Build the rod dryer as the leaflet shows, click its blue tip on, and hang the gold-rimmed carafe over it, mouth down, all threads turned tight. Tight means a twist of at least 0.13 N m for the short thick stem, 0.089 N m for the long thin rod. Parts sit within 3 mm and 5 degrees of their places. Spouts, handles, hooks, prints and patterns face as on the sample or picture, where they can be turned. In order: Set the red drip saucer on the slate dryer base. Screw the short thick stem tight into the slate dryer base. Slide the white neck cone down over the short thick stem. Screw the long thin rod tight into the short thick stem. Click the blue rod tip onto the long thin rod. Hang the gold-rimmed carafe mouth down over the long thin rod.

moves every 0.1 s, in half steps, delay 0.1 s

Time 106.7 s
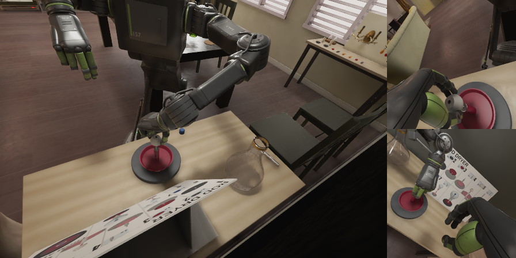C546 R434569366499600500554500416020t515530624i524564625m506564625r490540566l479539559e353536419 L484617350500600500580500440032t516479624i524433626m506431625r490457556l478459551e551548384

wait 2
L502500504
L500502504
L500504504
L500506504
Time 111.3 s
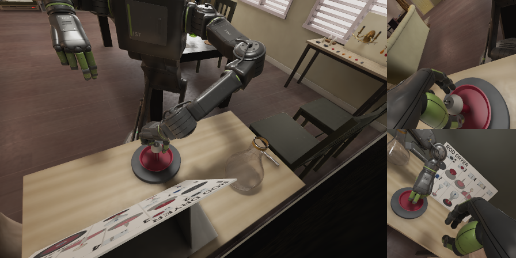C546 R434569366499600500554500416020t515530624i524564625m506564625r490540566l479539559e353536419 L485627351501600500580500440050t515486625i524421625m506421626r490460566l479460558e550553384

Ll500500501
Ll500500501
L501488502
L501466502
L499444503
L499434503
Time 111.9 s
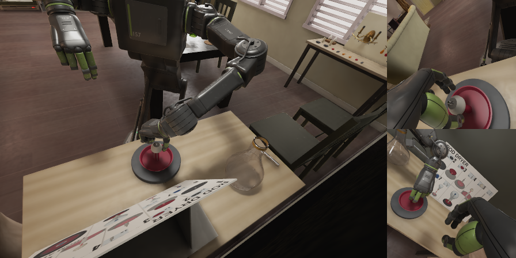C546 R434569366499600500554500416020t515530624i524564625m506564625r490540566l479539559e353536419 L485621350500600500580500440050t515486625i524421625m506421626r490460566l479460559e551550384

L502442504
L501468502
L499490503
hold
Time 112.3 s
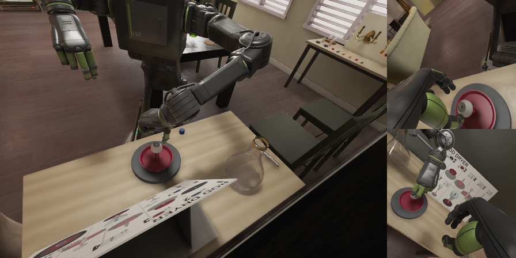C546 R434569367499600500554500416020t515530624i524564625m506564625r490540566l479539559e353536419 L485614351500600500580500440050t515486625i524421625m506421626r490460566l479460559e552547385

hold
hold
Le499514498
Le504530500
Le504534500
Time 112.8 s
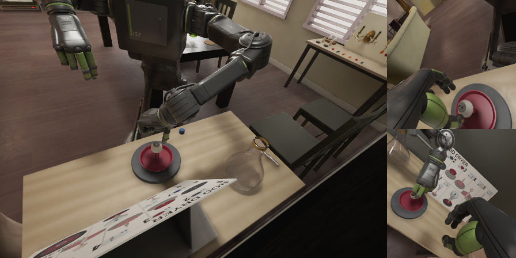C546 R434569366499600500554500416020t515530624i524564625m506564625r490540566l479539559e353536419 L484614351500600500580500440050t515486625i524421625m506421626r490460566l479460559e553550385

hold
Re501502497 Le500514500
hold
hold
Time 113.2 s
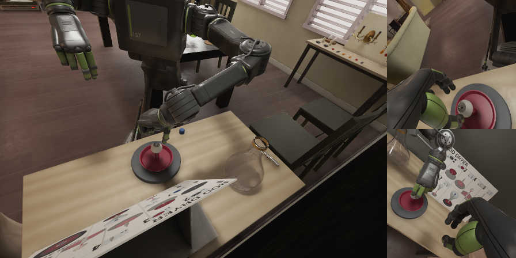C546 R434569366499600500554500416020t515530624i524564625m506564625r490540566l479539559e353536419 L485614351500600500580500440050t515486625i524421625m506421626r490460566l479460559e553553385

hold
hold
L523496518500492500500t500491500i500508500m500506500
L549498538500484500500t500490500i500510500
